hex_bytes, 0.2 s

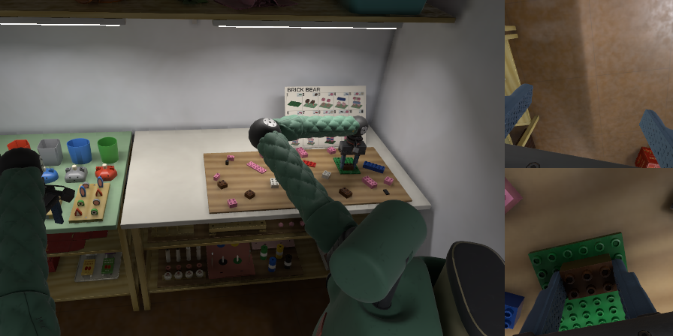R 497 1035 1501, -1 100 0, -99 -1 -10, 46. L -474 745 713, 0 100 0, -18 0 -98, 110. Base. Camera 1071, 3 58 81, 100 -6 0

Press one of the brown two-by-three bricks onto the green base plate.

80380083B800800800AB48008067FF800800800000800800800
